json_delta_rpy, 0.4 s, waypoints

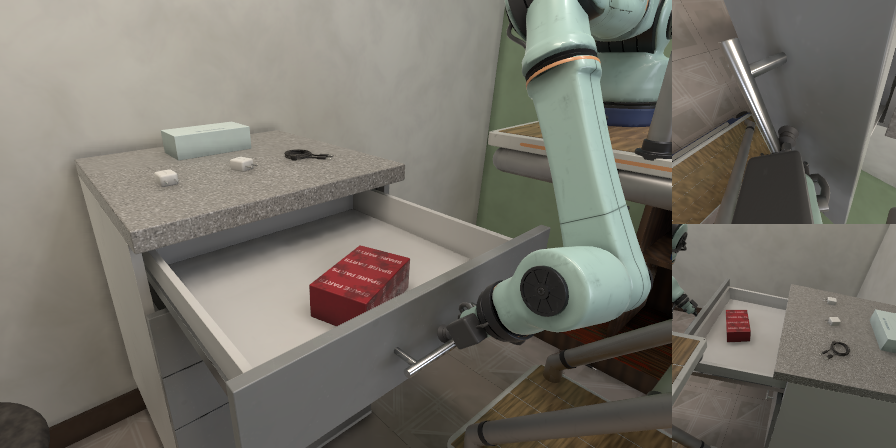R 190 550 26, 68 0 -73, 73 0 68, 40. Camera -81 945 393, 73 -56 -40, -61 -79 -1

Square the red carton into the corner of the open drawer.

{"arm": {"position": {"x": -11.2, "y": 0.9, "z": 59.1}, "rotation": {"roll": 0.7, "pitch": 5.9, "yaw": -2.4}}}
